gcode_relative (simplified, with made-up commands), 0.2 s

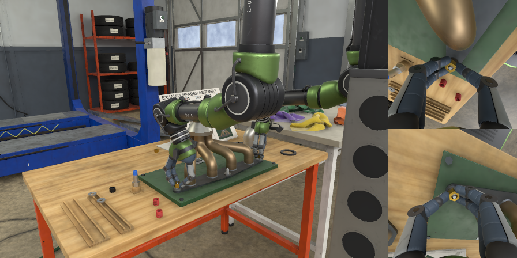R 405 -214 49, -4 13 -99, -40 91 13, 9, tips 0 -13 144, 12 13 146, -12 13 146. L 398 204 50, 18 4 -98, -93 -31 -19, 8, tips 0 13 144, 12 -11 146, -12 -15 145. Base. Camera -311 693 453, 76 -60 -25, -62 -78 -1

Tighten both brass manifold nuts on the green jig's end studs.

T1 G91 G1 X-0.8 Y0.7 Z-0.1 A0.5 B0.1 C-21.6 S0.0
T2 G91 G1 X0.4 Y1.4 Z-0.2 A0.2 B0.3 C-23.2 S0.0
